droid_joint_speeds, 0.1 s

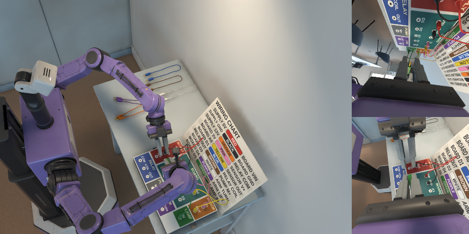R joints 156 61 32 89 11 -101 131, 484 -291 214, 0 71 -70, 100 4 4, 10. L joints 123 -2 74 68 -15 -57 -19, 482 -232 199, 0 -70 -71, 100 1 0, 18. Torso joints 555. Base. Camera 256 -811 1454, 22 49 -84, 95 -32 6

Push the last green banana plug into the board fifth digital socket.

[-0.26, -0.02, 0.30, -0.39, -0.07, -0.50, -1.29, 1.00, 0.45, 0.53, -0.28, 0.66, 0.21, -0.26, 0.58, 0.80, 0.000, 0.000, 0.000, 0.00]
